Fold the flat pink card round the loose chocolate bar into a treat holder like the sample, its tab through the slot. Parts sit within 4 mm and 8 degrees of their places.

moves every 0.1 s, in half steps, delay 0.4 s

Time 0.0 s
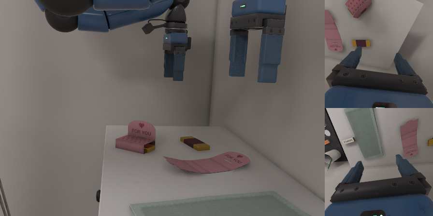C510 R537512393500600500475500597094e462478377 L507523502500600500475500597094e431481482

hold
R500504500 L500504500
R500518500e500518500 L500518500e500518500
R500536500e500536500 L500536500e500536500
R500544500e498544499 L500544500e498544499
R500544500e498542499 L500544500e498542499
R500538500e500540500 L500538500e500540500
R500522500e502530501 L500522500e502532501
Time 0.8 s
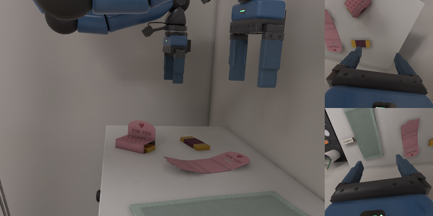C510 R537516393500600500475500597094e462482377 L506528502500600500475500597094e431485482

hold
hold
hold
hold
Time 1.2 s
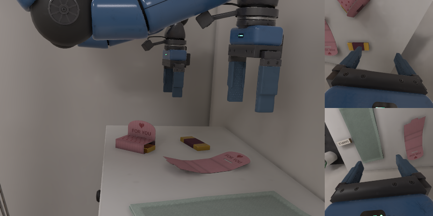C510 R537524393500600500475500597094e462489377 L507536503500600500475500597094e431492482

hold
R498506511503498499460 L504504493498510499468
R496514521503498499460 L510510488498522496500
R493522536506496499460 L518516481497538493500
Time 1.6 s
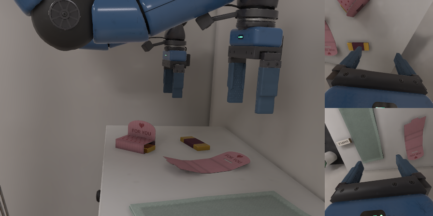C510 R537524393500600500475500597094e463490377 L507536503500600500475500597094e431493482

R490530551508494498500 L522522474495552489500
R487540563511492498460 L527524470494560487500
R486546572513492499460 L529526467494564487500
R487548578514492497460 L529528464494564487500
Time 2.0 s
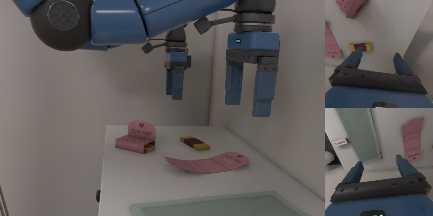C510 R536526397500600502474498597094e462491378 L508537501502600499487502599082e431493482

R487548578514490497460 L528528465494564487500
R485548577516490498460 L526528467494566487500
R485546577516492498470 L525528469493566488500
R485548577514492497500 L522528471495564489500
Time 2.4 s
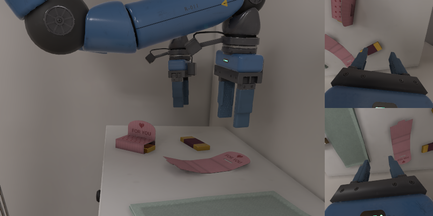C510 R534535411501599510468491594052e459492381 L514543494509599492533505594062e432493481

R488548573514490497500 L518528476496558488500
R489546564513492499500 L513528480497542491500
R490540551510494499500 L511526483496526495500
R495530530507496497500 L508528488499512497500
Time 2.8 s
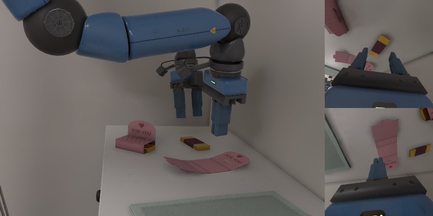C510 R531546429501598521462481591000e456493384 L520550486511598482575504566062e435491481

R497520515 L507528493
R498512506 L503520495
R499504502500500500500 L501510498
R498502499 L500504500
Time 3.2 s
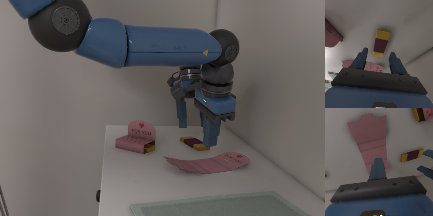C510 R528556442501596529457475586000e457492388 L523556482511597476591500543062e439488481

hold
hold
hold
R500512500 L498516499
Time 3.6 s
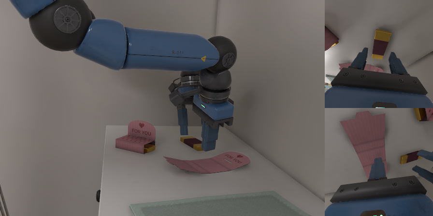C510 R528559443501596529456474586000e457491389 L524560481511597477591500542062e441487481

R502524501 L500530500
R502534501 L500530500500502500500
R500536500 L500524500
R500528500 L500514500
R500516500 L500502500
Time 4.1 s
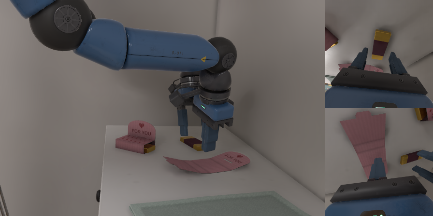C510 R528561443501596529456474586000e458491390 L524563481511597477591500542062e442486481

R498508499
hold
R498506499
hold
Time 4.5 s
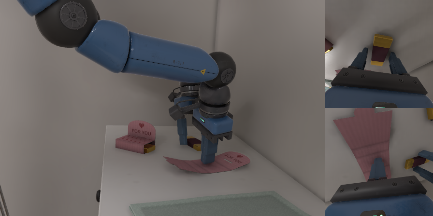C510 R528567443501596529456474586000e459489390 L524567481511597477591500542062e443485481

hold
hold
hold
L502500501
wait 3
L503502499499500502474
hold
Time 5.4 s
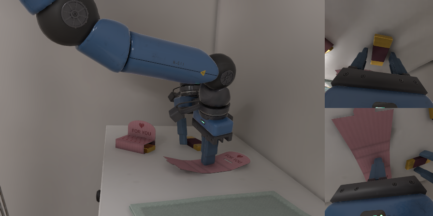C510 R528567443501596529456474586000e460489391 L524567482511597477591500542062e443485481

hold
hold
hold
L500500500
R489506498 L500488500
